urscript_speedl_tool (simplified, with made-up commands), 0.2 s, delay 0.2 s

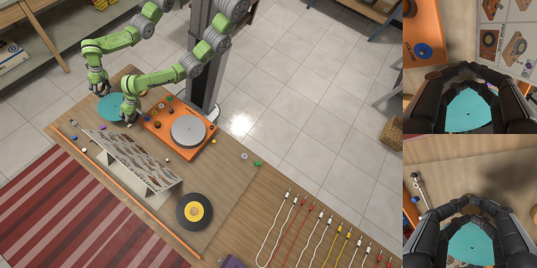R -436 987 684, -9 97 -23, 66 23 71, 0, tips 19 -7 146, 18 6 146, -18 7 145, -18 -6 146. L -268 988 535, -22 97 -12, -64 -23 -74, 0, tips 18 5 146, 18 -8 146, -18 -8 146, -18 5 146. Base. Camera 1114, 9 90 43, 100 -10 0

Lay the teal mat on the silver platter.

right: speedl(in_tool([-0.160, 0.046, -0.028, -0.05, -0.07, -0.19]), a=5)
right: rq_move(255)
right: set_thumb([0.000, 0.000, 0.000])
right: set_index([0.000, 0.000, 0.000])
right: set_middle([0.000, 0.000, 0.000])
right: set_ring([0.000, 0.000, 0.000])
left: speedl(in_tool([0.155, -0.081, -0.062, -0.02, 0.05, -0.21]), a=5)
left: rq_move(255)
left: set_thumb([0.000, 0.000, 0.000])
left: set_index([0.000, 0.000, 0.000])
left: set_middle([0.000, 0.000, 0.000])
left: set_ring([0.000, 0.000, 0.000])
set_base([0.000, 0.000, 0.00])
